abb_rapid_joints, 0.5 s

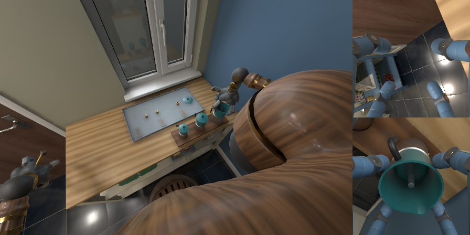R joints 107 78 -103 121 73 -86 113, 402 -593 173, 0 0 -100, -11 -99 0, 94, tips 0 -58 178, 58 -2 178, 4 56 178, -55 2 178. L joints -68 -49 71 127 11 -73 120, 561 577 155, 59 40 -70, 28 -92 -29, 90, tips 0 55 179, 54 0 179, 0 -55 179, -54 0 179. Torso joints 466. Base. Head -29 57. Camera 95 -35 858, 48 -26 -83, -48 -88 0
T_ROB_R: MoveAbsJ [106.6,77.7,-102.6,120.9,72.8,-85.6,112.8], vmax, fine, tool0;
T_ROB_R: g_MoveTo 94.4;
T_ROB_R: Set_thumb [0.0,-57.6,178.1];
T_ROB_R: Set_index [58.0,-2.5,178.3];
T_ROB_R: Set_middle [3.5,56.4,177.6];
T_ROB_R: Set_ring [-55.4,2.1,177.9];
T_ROB_L: MoveAbsJ [-68.1,-49.0,71.1,127.0,11.0,-73.3,119.7], vmax, fine, tool0;
T_ROB_L: g_MoveTo 89.8;
T_ROB_L: Set_thumb [0.0,54.9,178.7];
T_ROB_L: Set_index [54.4,0.0,178.6];
T_ROB_L: Set_middle [0.0,-54.5,178.7];
T_ROB_L: Set_ring [-54.4,0.0,178.6];
Set_torso [466.0];
Set_base [0.0,0.0,0.0];
Set_head [-28.7,56.5];

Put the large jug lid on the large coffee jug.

T_ROB_R: MoveAbsJ [106.7,77.7,-102.7,120.8,72.9,-85.6,112.5], vmax, fine, tool0;
T_ROB_R: g_MoveTo 105.7;
T_ROB_R: Set_thumb [0.0,-62.7,179.0];
T_ROB_R: Set_index [62.8,-0.5,179.3];
T_ROB_R: Set_middle [0.4,62.4,178.7];
T_ROB_R: Set_ring [-62.3,0.0,179.0];
T_ROB_L: MoveAbsJ [-68.0,-49.0,71.0,127.0,11.0,-73.2,119.8], vmax, fine, tool0;
T_ROB_L: g_MoveTo 89.9;
T_ROB_L: Set_index [54.2,0.0,178.2];
T_ROB_L: Set_middle [0.0,-54.3,179.1];
T_ROB_L: Set_ring [-54.1,0.0,178.2];
